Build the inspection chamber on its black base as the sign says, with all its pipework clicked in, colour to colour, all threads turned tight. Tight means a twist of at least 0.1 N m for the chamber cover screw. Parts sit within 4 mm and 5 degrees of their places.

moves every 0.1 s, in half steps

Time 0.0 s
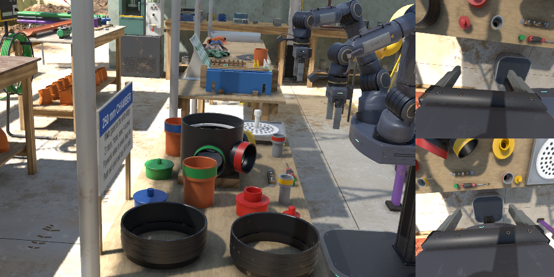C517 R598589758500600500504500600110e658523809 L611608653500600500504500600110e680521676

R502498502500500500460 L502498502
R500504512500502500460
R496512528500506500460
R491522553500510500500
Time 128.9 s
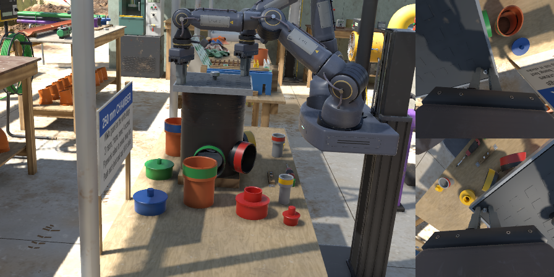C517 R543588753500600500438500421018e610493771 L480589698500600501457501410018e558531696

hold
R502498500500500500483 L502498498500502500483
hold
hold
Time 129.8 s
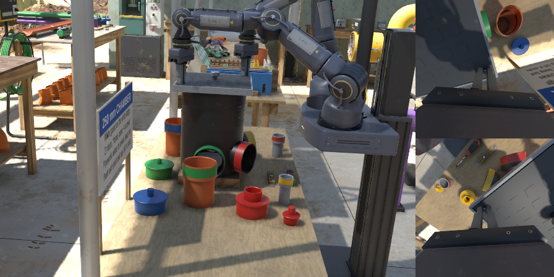C517 R543588753500600500435500424010e610493771 L480589698500600500453500412009e558531696

R502500498500576500500 L504500501500584500500
R502500498500596500500e503500466 L504500501500606500500
R502500498500602500500 L504500501502612500500
R500500498500602500500 L504500501502612500500
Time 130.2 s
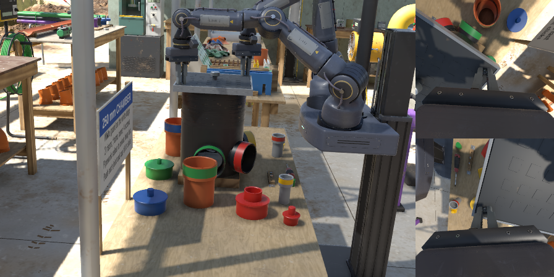C517 R543588753500600500402500480010e611493766 L480589698500600500406500466009e558530694

R500500498500604500500e504502460 L502500500500614500500e497500494
R500500498500602500500 L502500500500612500500
R500500498500602500500 L502500500500612500500
R500500498500602500500e503506450 L502500500502612500500
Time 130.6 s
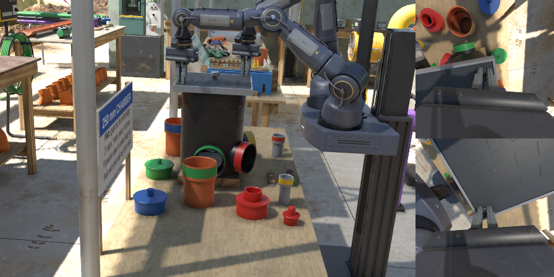C517 R543588753500600500413500548010e612493759 L480589698500600500410500543009e558529693

R498500498500604500500 L502500500502612498500
R498500498500602500500 L502500500500612498500
R498500498500604500500e500512443 L502500500500612500500
R500500498500604500500 L504500501500614500500
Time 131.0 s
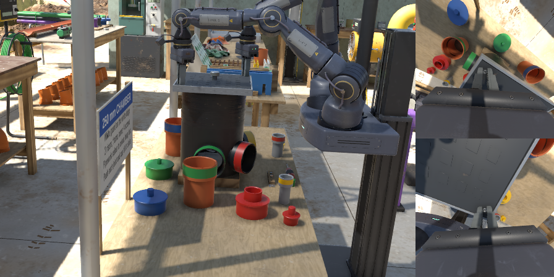C517 R543588753500600500457500590010e613495748 L480589698500600500457500590009e558528690

R500500500500604500500 L504500501500614500500
R500500500500602502500e496524439 L504500501500612500500
R500500500500604502500 L504500501500612500500
R500500500500602500500 L504500501500612500500e495502495
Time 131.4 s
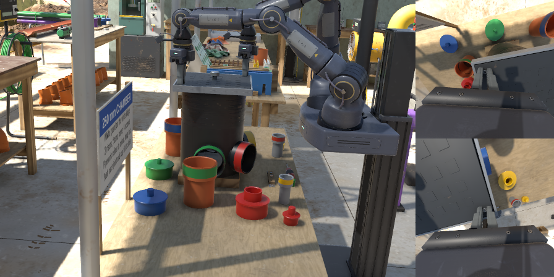C517 R543588753500600500536500593010e613499736 L480589698500600500543500590009e558527687

R500500500500600500500 L504500503500610500500
R500500502500602500500 L504500503500612500500
R500500502500602500500e488538440 L504500503500610500500
R500500502502604500500 L504500503500612500500
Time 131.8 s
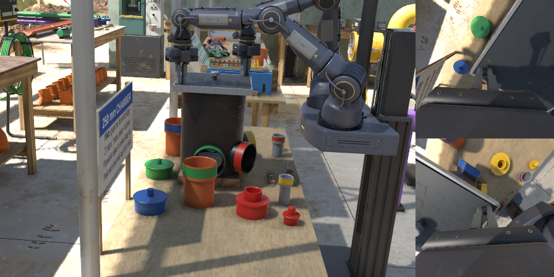C517 R543588753500600499588500547010e612505725 L480589698500600500594500534009e557527685

R502500502502604500500 L504500503500614500500
R502502502500604500500 L504500503500614500500
R502502502500602500500e483546451 L504500503500612500500
R502502502500600500500 L504502503500610500500
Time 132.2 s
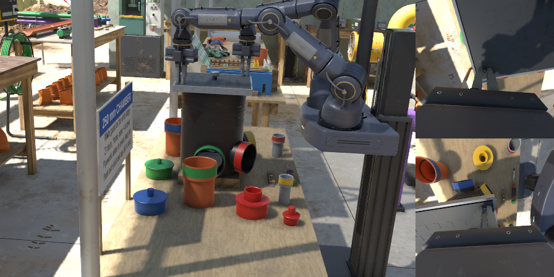C517 R542588753500600500597500477010e609513715 L479589698500600500590500457009e557527682

R502502502500602500500 L504502503500612498500
R504502501500602500500e479548461 L504502501500612498500
R504502501500602500500 L504502501500614500500
R504502501500600498500 L504502501500612500500
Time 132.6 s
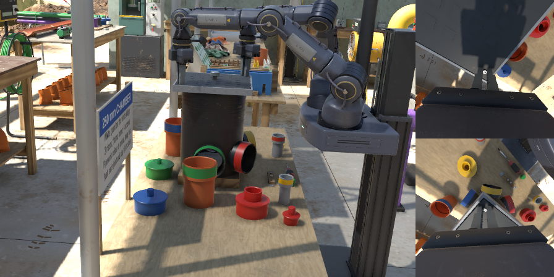C517 R542588753500600500558500419010e606522707 L479589698500600500532500405009e556527679

R504502503500596498500e477546475 L506502501500606500500
R504502501500562500500 L506502501500568498500
L506502501500526498500
hold
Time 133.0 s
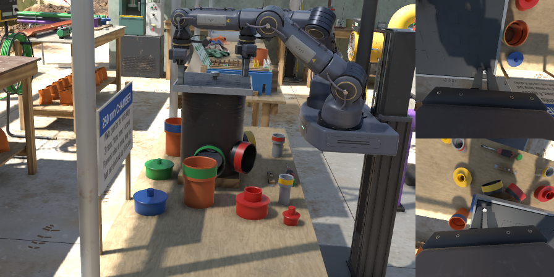C517 R542588753500600500525500403010e604528703 L479589698500600500493500400009e555527677

hold
R504502501500500500510 L504502501500498500510
R504502501500500500508 L504502501500498500508
hold
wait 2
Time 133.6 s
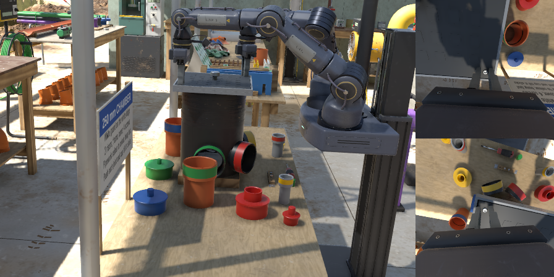C517 R543588753499600500525500403017e604528703 L480589698499600500493500400017e556527677

hold
R502500500500476498500 L504500499500476500500
R502500500500438498500 L504500499500434500500
R504498501500410500500e513462524 L504498499500402498500e501504518
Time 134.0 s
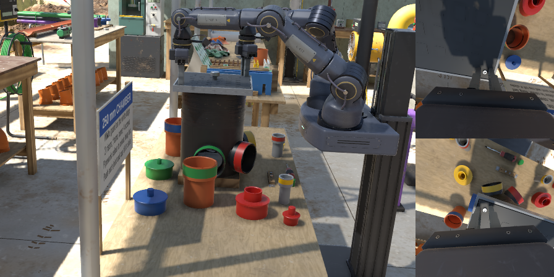C517 R542588753500600500543500409018e604526705 L480589698499600500513501401017e556527678

R504498501500400502500 L504498501500390498500
R502496502500400500500 L502496502498388500500
R502496502500398500500e511456536 L502496500498388500500
R502498500500398500500 L502498500500388502500
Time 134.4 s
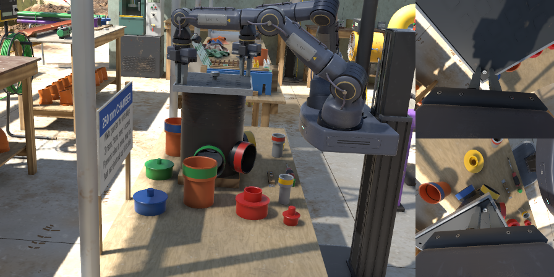C517 R542588753500600500591500460018e608517711 L480588698501600500579500439017e556527681

R504500501500400500500 L502498500500390502500
R502498500500398500500 L502498500500388500500
R502498502500400500500e510462546 L504498503500390498500
R502498500500400500500 L502498500500388500500
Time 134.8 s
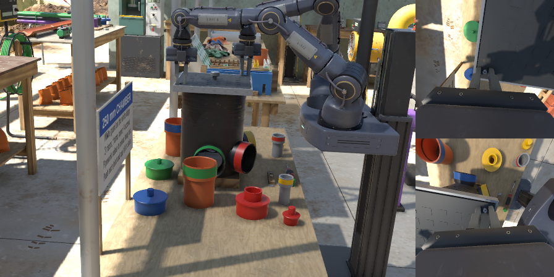C517 R543588753500600500596500529018e611508720 L480588698500600501599500512017e557527683

R502498500500400500500 L502498500498388500500
R502498500500400500500e505468551 L504498501498390500500
R502498500500400500500 L504498501500388500500
R502498500500402500500 L502498500500390500500
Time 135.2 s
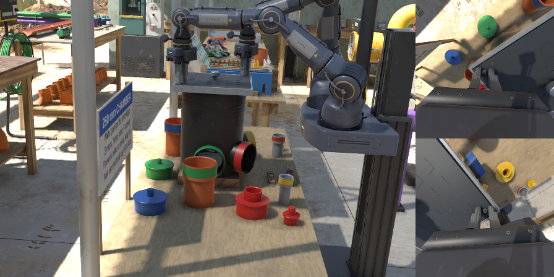C517 R543588753500600500553500585018e613501731 L480588698500600500561500579017e557527686

R502498500500400500500e500474557 L502498500500390500500
R502500500500400500500 L502500500500390500500
R502500500498398500500e498480556 L502498500500388500500e501506518
R504498501498402500500 L502498500500390500500
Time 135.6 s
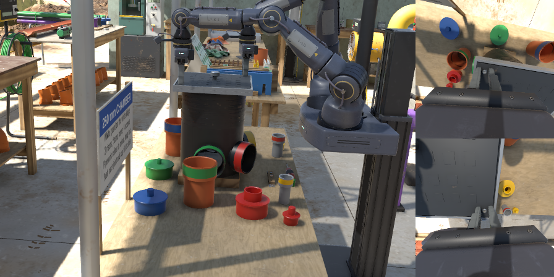C517 R543588753500600500486500599018e613496743 L480588698500600501488499599017e558528688

R502498500500398500500 L504498501498386500500
R502498500500400502500e497490550 L504498499500388500500
R502498500500398502500 L504498499500388500500
R504498501500402500500 L502498500500390500500
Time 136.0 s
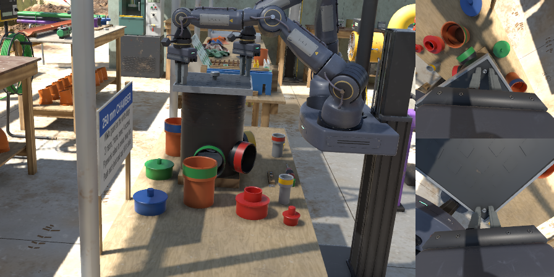C517 R543588753500600500424500565018e613494754 L480588698500600501421500561017e558528691

R502498500500400500500e490496541 L502500502500390500500
R502500500500402500500 L502500500500390500500
R502498498500400500500 L502498498500388500500
R502498498500400500500 L502498498500390500500
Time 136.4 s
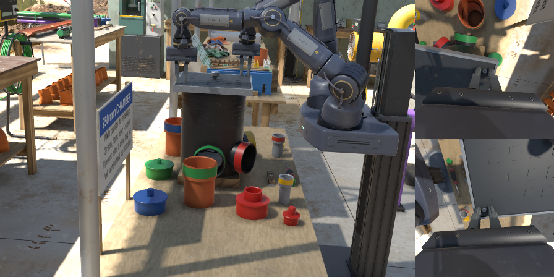C517 R543588753500600500400500499018e611493763 L480588698500600501401500487017e558529693

R502500500500400502500e492500527 L502500500500390500500
R502502500500400502500 L504502501498388500500
R504502499500398500500 L504502501498386500500e498514518
R502502500500422500500 L502500500500414500500
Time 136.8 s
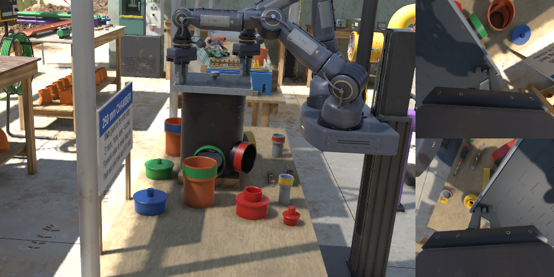C517 R543588753500600500425500434018e610493769 L480589698500600500439500421017e558531696

R502500500500458500500 L502500498500454500500
L502500498500486500500
hold
hold
R502500498500500500483 L502500498500500500483
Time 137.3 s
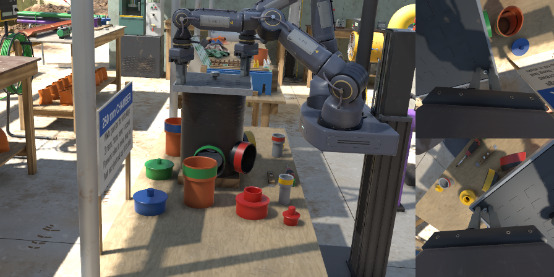C517 R543588753500600500438500422018e610493771 L480589698500600500457500410017e558532697

hold
hold
hold
hold
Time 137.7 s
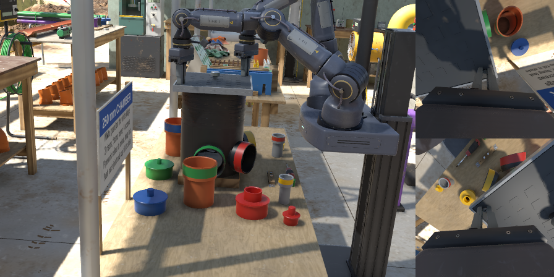C517 R543588753500600500438500421010e610493771 L479589698500600500457500410010e558532697

hold
R502498500500522502500 L504500501500524500500
R502498500500560502500 L504500501502566500500
R502500500500588500500e502500470 L504500501502598500500
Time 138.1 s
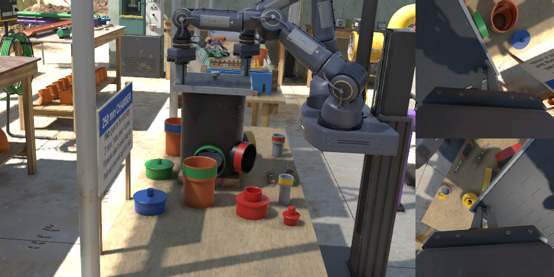C517 R543588753500600500420500440009e610493770 L479589698500600500433500425010e558531696

R502498498500600500500 L504500501502612500500
R500498498500602500500 L504498501500614500500
R500498498500600500500e501502462 L504498501500612500500
R500498498500602500500 L504498501500612500500
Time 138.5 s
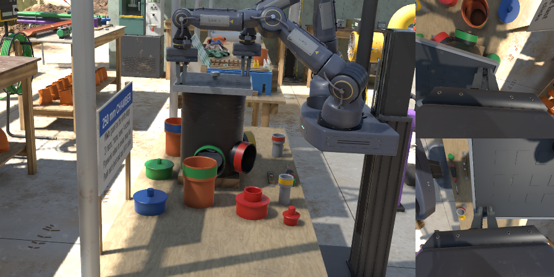C517 R543588753500600500400500507010e611493763 L480589698500600500400500495010e558530694

R500500498500602500500 L504498501500612500500
R500500500500600500500e502504454 L504498501500612500500
R500500500500602500500 L504498501500614498500
R500500500500602500500 L504498501500612498500e495502493
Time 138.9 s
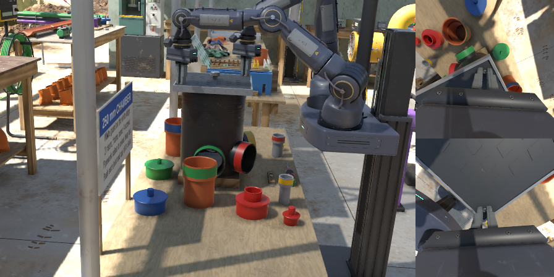C517 R543588753500600500429500571010e613493755 L480589698500600500426500568010e558528691

R500500500500602500500e500512443 L504498501500612500500
R500500500500600500500 L504498501500610500500
R500500498500600500500 L504498501500610498500
R500500500500600500500e496522439 L504498501500612498500
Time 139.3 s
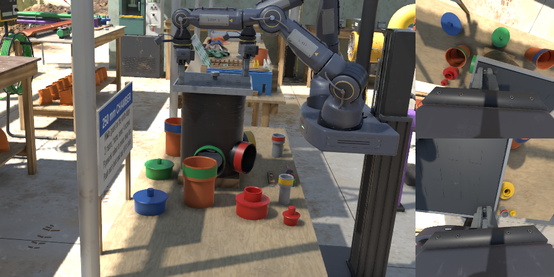C517 R543588753500600500493500600010e613496744 L480589698500600500496500600010e558528689

R500500500500600500500 L502498500500610500500
R500500500500600500500 L502498500500610500500
R500500500500600500500e492530440 L504498501500612500500
R500500500500600500500 L504498501500610500500
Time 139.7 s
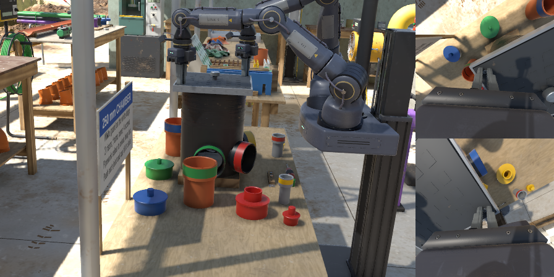C517 R543588753500600500559500580010e613501732 L480589698500600500567500574010e558527686

R500500500500602500500 L502500500502612500500
R500500500500602500500e488538442 L502498502502614500500
R502500500500600500500 L504498503500612500500
R502500500502600500500 L504500501500610500500
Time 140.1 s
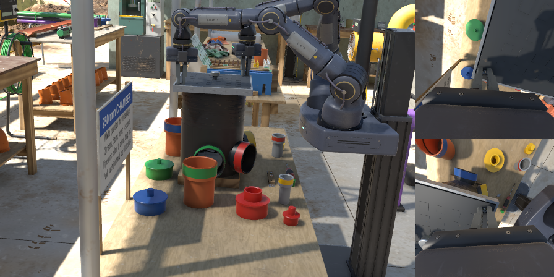C517 R543588753500600500598500521010e611508721 L480589698500600500600500504009e557527683

R502500500502602500500e485544449 L504500501500612500500e495504493
R502500500500602500500 L504498499500612500500
R502500502500602500500 L504498501500614500500
R502500502500604500500e479548461 L504500499500614500500
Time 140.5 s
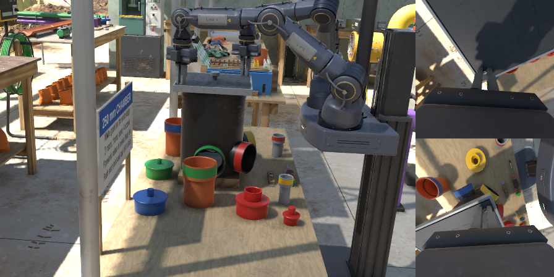C517 R543588753501600500588499452009e608517712 L480589698500600501574500432010e557527681

R502500500500600502500 L502500498500610500500
R502500500500602502500 L502500498500614500500
R502500500500600500500e478548471 L502500498500612500500
R502500502500580498500 L504500501500588500500
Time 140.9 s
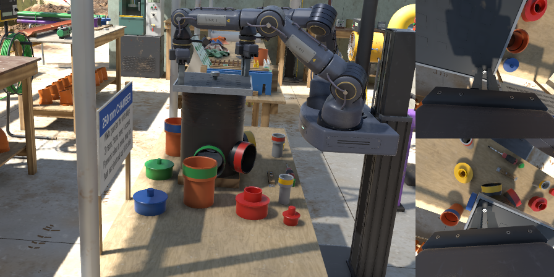C517 R543588753500600500536499407010e605526705 L480589698500600500505500400009e556527678

R502500502500542500500 L502500500500546500500
hold
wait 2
R502500500500500500510
R502500500500500500509
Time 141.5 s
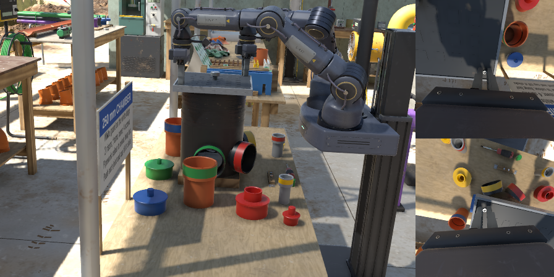C517 R543588753500600499525500403009e603528704 L480589698500600500493500400009e555528678

hold
hold
hold
hold
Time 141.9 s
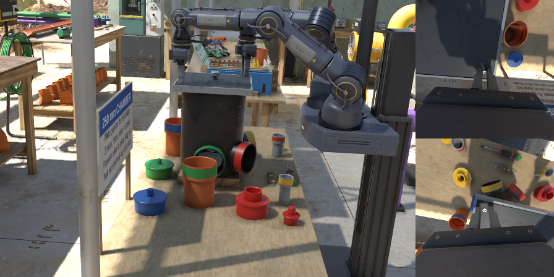C517 R543588753500600500526500403018e603528704 L480589698500600500493500400009e555528678

R502498502500478500500
R502498502500438500500
R502496500500408500500e515460524
R502494500500398500500
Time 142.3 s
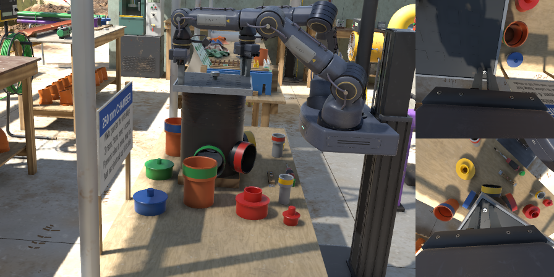C517 R543588753500600500566499425018e605524706 L480589698500600500493500400009e555528677

R502496500500396500500
R502498502500398502500e515458534
R502498500500396502500
R502498500500394500500
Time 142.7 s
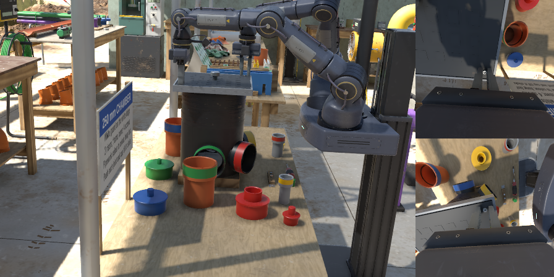C517 R543588753500600500598500479018e609514714 L480589698500600500493500400009e555528677

R502498500500398500500e512460544
R502500500500398500500
R502502500500398500500
R502502500500396500500e507464551
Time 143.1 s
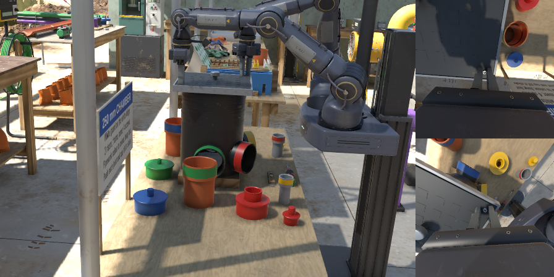C517 R543588753501600500582500557018e611506724 L480589698500600500493500400009e555528678

R502500502500418502500
R502500500500456502500
hold
hold
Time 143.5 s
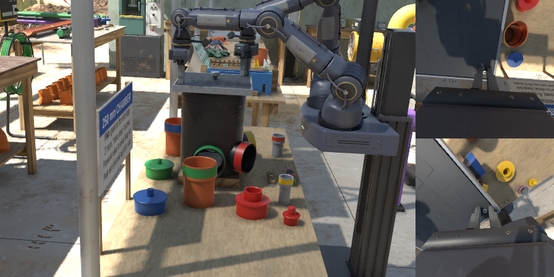C517 R542588753500600500563500578018e612502729 L480589698500600500493500400009e555528677

hold
R504500499
R506500497
hold
hold
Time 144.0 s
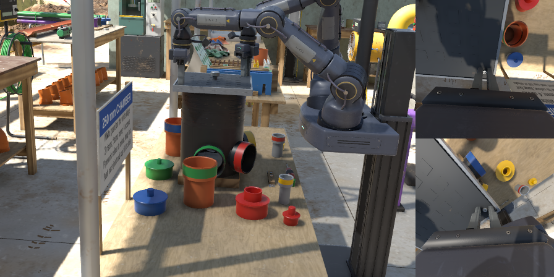C517 R543588752500600500563500578018e613502729 L480589698500600500493500400009e555528678

hold
R502500500500500500482
hold
hold
hold
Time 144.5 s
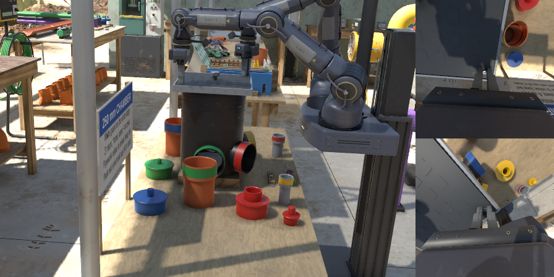C517 R543588753500600500563500578010e613502729 L480589698500600500493500400009e555528678

hold
hold
R502500500500522500500
R502500500500560500500
R502500500500592500500e489536448
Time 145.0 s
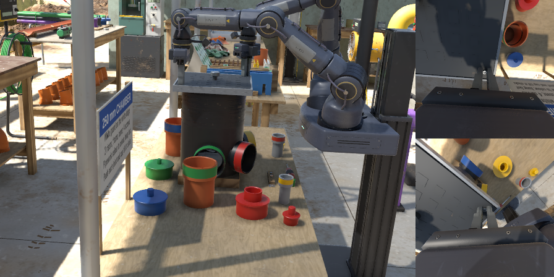C517 R543588752500600500581500559010e613504727 L480589698500600500493500400009e555528677

R502500500500604500500
R504500501500606500500
R504500501500606500500e483544447
R504500503500606498500
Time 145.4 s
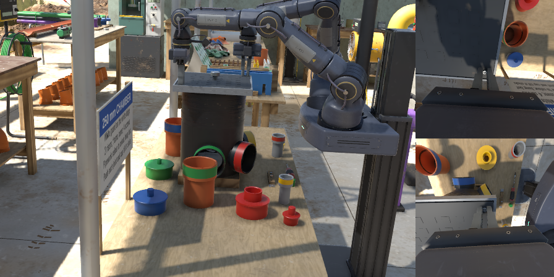C517 R543588752500600500599500490010e610512716 L480589698500600500493500400009e555528678

R504500503500606498500
R504500503500606500500e479550461
R504500501500604500500
R504500501500606500500
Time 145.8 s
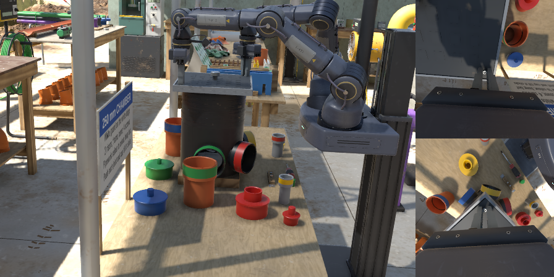C517 R543588752500600500567500426009e607521708 L480589698500600500493500400009e555528678

R504500501500604500500e478550469
R504500501500584500500
R504502501500544498500
hold
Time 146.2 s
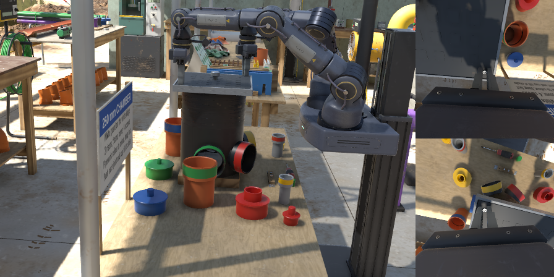C517 R543588753500600500527500404009e604529703 L480589698500600500493500400009e555528678

R502502500500502500500
hold
R502502500500500500510 L502500498500500500510
R502502500500500500509 L502500498500500500509
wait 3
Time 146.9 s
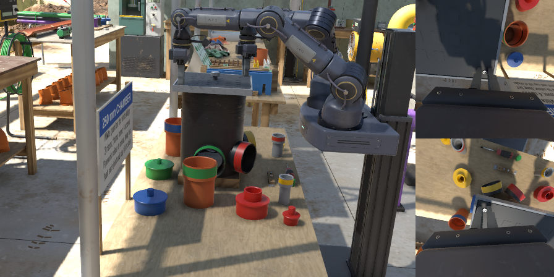C517 R543588753500600500525500403009e604529703 L480589698500600500493500400018e555528677

hold
hold
hold
hold
hold
